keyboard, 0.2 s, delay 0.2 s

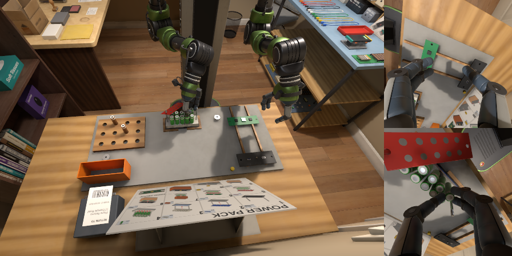R 16 587 480, 5 100 -1, 50 -1 87, 9, tips 0 -13 145, 12 13 146, -12 14 147. L 339 536 428, 0 100 0, 40 0 -91, 55, tips 0 37 145, 12 -36 146, -12 -35 147. Base. Camera 688, 3 84 55, 100 -3 0

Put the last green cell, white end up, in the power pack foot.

R> s1 z2 thumb 0 -4 1 index 0 3 0 middle 0 6 1
